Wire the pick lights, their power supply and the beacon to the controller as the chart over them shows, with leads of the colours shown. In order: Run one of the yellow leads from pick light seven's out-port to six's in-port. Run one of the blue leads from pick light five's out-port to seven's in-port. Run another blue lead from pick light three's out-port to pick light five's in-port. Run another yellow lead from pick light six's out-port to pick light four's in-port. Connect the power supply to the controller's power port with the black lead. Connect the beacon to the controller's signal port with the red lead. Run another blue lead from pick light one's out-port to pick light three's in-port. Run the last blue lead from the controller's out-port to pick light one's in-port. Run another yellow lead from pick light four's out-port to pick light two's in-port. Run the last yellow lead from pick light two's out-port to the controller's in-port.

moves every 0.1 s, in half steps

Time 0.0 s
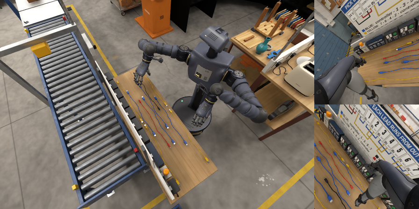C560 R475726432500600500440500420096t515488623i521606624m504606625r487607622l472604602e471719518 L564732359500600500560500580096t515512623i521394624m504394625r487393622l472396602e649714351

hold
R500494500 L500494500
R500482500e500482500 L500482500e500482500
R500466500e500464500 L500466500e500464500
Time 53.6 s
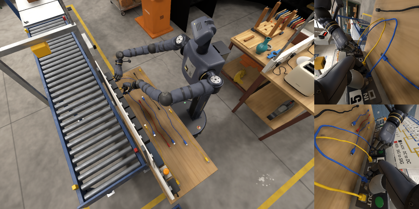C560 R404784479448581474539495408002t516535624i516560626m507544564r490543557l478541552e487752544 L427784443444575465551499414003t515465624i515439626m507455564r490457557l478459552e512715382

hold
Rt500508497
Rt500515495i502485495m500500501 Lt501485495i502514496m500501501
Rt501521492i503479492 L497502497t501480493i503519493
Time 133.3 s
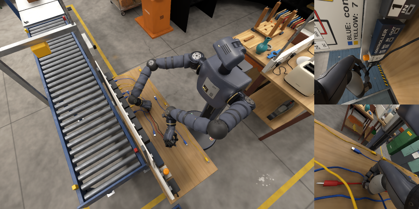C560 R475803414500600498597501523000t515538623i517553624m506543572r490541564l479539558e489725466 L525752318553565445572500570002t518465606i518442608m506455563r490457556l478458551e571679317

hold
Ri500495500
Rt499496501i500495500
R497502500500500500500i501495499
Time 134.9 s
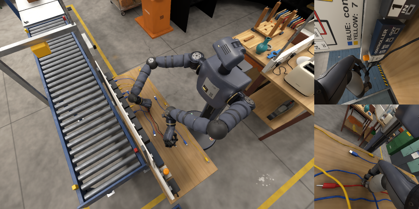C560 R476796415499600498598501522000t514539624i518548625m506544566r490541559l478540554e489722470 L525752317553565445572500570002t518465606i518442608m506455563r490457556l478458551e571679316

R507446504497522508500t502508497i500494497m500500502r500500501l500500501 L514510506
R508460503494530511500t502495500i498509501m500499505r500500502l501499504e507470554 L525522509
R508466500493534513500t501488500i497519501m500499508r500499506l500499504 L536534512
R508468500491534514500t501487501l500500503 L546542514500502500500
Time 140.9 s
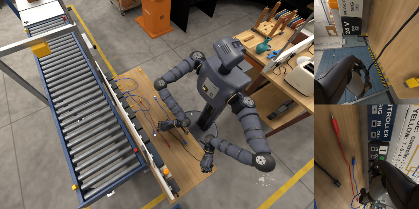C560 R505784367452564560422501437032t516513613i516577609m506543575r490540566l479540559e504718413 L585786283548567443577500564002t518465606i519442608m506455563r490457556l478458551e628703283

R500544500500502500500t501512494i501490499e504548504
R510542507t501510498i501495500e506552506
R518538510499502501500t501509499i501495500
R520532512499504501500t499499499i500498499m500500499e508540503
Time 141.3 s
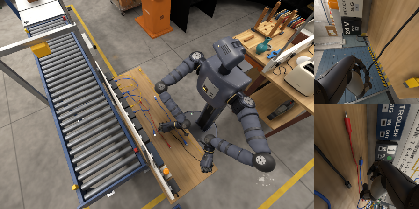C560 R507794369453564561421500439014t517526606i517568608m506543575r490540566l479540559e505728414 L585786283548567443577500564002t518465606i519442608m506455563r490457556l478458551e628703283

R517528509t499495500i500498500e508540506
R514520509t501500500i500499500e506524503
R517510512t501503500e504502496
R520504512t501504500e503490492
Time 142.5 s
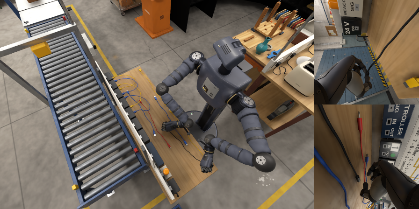C560 R512798372454564561421500439011t517528606i518566608m506543574r490540566l479539559e507731412 L585786283548567443577500564002t518465607i519442608m506455563r490457556l478458551e628703283

R493530510e500536517
R494534508e502534514
R496532504e504528510
R500526503e506522506
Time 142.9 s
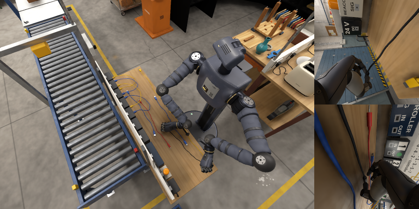C560 R511806374454564561420500440011t517528606i518566608m506543574r490540566l479539559e508738415 L585786283548567443577500564002t518465607i519442608m506455563r490457556l478458551e628703283

R501518501
R500508500
hold
Rt501504501i501495501
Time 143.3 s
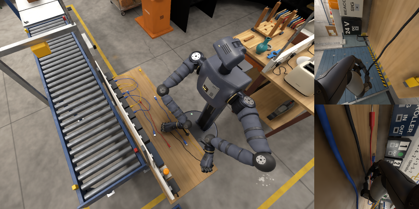C560 R511807374454564561420500440011t517528606i517566607m506543574r490540566l479539559e508739416 L585785283548567443577501564002t518465607i519442608m506455563r490457556l478458551e628703283

hold
hold
Rt501503500i501494500
hold
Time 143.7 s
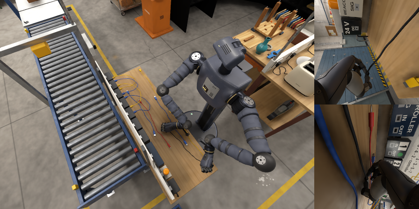C560 R511807373454564561420499440006t517532607i518563608m506543574r490540566l479539559e508739416 L585786283548567443577500564002t518465607i519442608m506455563r490457556l478458551e628703283

Ri501494500
Rt501502500i501494500
hold
Rt500503500i501494499
Rt500499499i500498498
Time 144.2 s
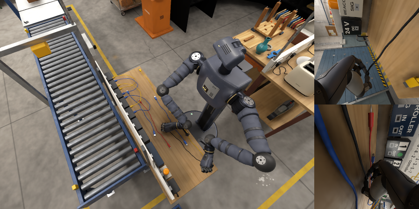C560 R511806373454564561420499440002t517534607i518560609m506543574r490540566l479539559e508739415 L585786283548567443577500564002t518465607i519442608m506455563r490457556l478458551e628703283

Rt501502498i501495497m500500499r500500499l500501499
Rt501504497i502492496m500500497r500500497l501500497
Rt501506497l501501497
Rm500500497r500500497
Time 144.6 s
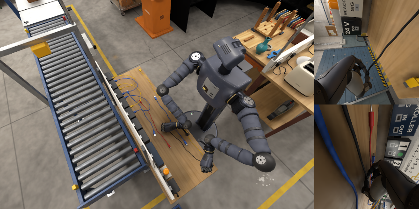C560 R511807374454564561420499440001t518535605i519559607m506543572r490540564l479539557e508739416 L585786283548567443577500564002t518465607i519442608m506455563r490457556l478458551e628703283

R503504503i501492497m500500497r500500497l501500498
R503494503m500500497r500500497l500500498
R503482503m500500497r500500497l500500498
R498466504m500500497r500500497l500500498e489468497
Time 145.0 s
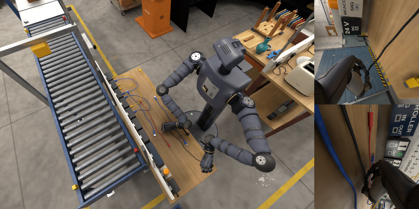C560 R511805374454564561420500440001t518534606i518558608m506543568r490540560l479540554e507738416 L585786283548567443577500564002t518465607i519442608m506455563r490457556l478458551e628703283

R498458507t500503499i501496498m500500497l500501498e486454494
R497460508t500502499m500500497r500501498e487454495
R497468508m500501498e490464498
R497484506i500497498r499502499l500501500e494480500
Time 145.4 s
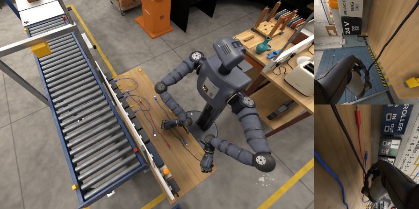C560 R511797375454565561420500440002t518534606i519558608m506544564r490541558l479541552e505729415 L585785283548567443577500564002t518465607i519442608m506455563r490457556l478458551e628703283

R500496503m500501500e499492499
hold
hold
R487488493500498500500 L496492498500504500500
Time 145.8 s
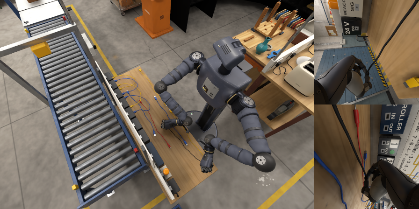C560 R510796376454564561420500440002t518534606i518558608m506545564r490542557l478541552e505728415 L585786283548567443577500564002t518465607i519442608m506455563r490457556l478458551e628703283

R476476484500494500500t500504499i501495498 L490482496500508500500t500494497e527500499
R472464480500492500500r500501499l500500499 L478474488500510500500e535506499
R476452478500488500500t500505498i501495498m500500499 L467468479500514500500e537504501
R491432476500480500500i501494498 L454454475500522500500e549508503
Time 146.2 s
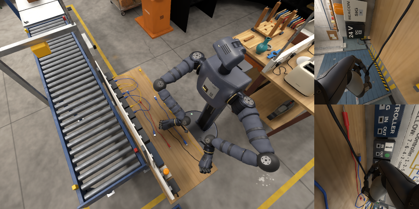C560 R505789371450564558424500435002t518534606i518558608m506545564r490543557l478541552e502722416 L580780280543567439582500558002t518465607i519442608m506455563r490457556l478458551e634703284

R506418472500474500500 L447442476500530500500t500494496e562512504
R518416464500470500500 L450442479500536500500t500492496i501507496e561516509
R522420454500468500500 L455446482499538501500t500491495i501509495e562518510
R525434443500468500500 L462456489500538503500t501490495e561518511
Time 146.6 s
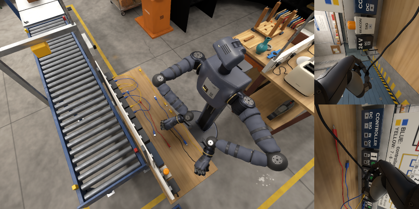C560 R507771363439564546440500420002t517534606i518558609m506545563r490543557l478541552e502708416 L569768275527566430593500536002t518465606i518442608m506455563r490457556l478458551e647706285

R526446437500468500500 L466466494501540501500t501489494i502511494e552514514
R527460433500468500500 L466476496500540500500t501488493i502512493
R529472431499468501500t501506497i501494496m500501499r500501499e510506485 L465484495500538500500
R527482430499468501500t501507497i501493496e504534490 L465492495500538500500
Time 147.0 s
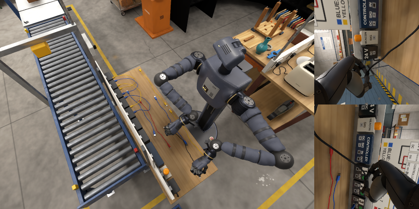C560 R512762350430564532458500409002t517534606i518558609m506545563r490543557l478541552e505704412 L561763274509567426599500511002t517465606i518442608m506455563r490457556l478458551e655708287

R524492430500468500500t501509496i501492495e504546490 L466500496501538501500
R523502431500468500500t501510495i502491494e504552493 L469508496501538501500
R523510431497466500500t501511495i502490494e506556494 L472512496501538501500
R521520435497466500500t501512494i502489493e509560495 L476522498500538500500
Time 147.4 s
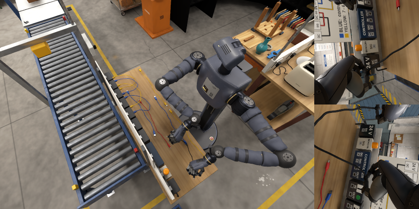C560 R518761334424564515481500402002t518534606i518557608m506546562r490543556l478541551e506714409 L553763273487567427599500483002t517465606i518442608m506455563r490457556l478458551e659709289

R517526440500468500500e507566502 L476526498500538500500
R511534445500468500500e507570507 L480530500500538500500
R508538448499466501500e507566510 L486534500501538501500
R507540458497468500500e505566517 L493534501501536501500
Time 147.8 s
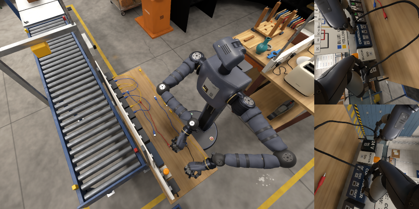C560 R521767320423564496505500400002t518534606i518557608m506546562r490543556l478541551e509728410 L548769273467567433590499456002t517465606i518442608m506455563r490457556l478458551e660710289

R505540465497470500500e504550516 L498532504500534500500e500506500
R502532476500476500500e501530513 L498526504500528500500e496502498
R499522487500484500500e500522511 L499520501500520500500t501489494i502510494e492496497
R499516493499488499500t501510495i502491495l500501499e497516511 L496512501500514500500t501493496i502507496e487492495
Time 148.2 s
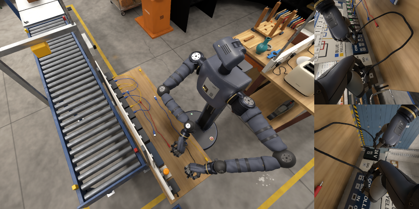C560 R522774312425563480526500403002t518534606i518557608m506546562r490543556l478541551e509736412 L546776273452567443577500436002t517465606i518442608m506455563r490457556l478458551e659710289

R499516493499490499500t501506497i501494497e498516510 L496512501500512500500t500494497i501506497e487492495
R499514493500490500500i501495497e500516508 L496512498500512500500t501494497e490498496
R500514492500490500500e500514508 L499514499500512500500e493506498
R497518489500486500500e498510510 L496516496499516499500e492516497
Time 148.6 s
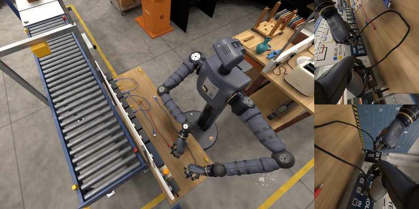C560 R522777310427563474533500406002t518534606i518558608m506546562r490544556l478542550e509739414 L546779273447567447571500429002t517465606i518442609m506455563r490457556l478458551e657709288

R493522487500482500500 L490518493499520499500
R488524487500480500500 L483520491500524500500
R485526484499480499500 L479522490501526501500
R481528483497478500500 L475524485501526501500
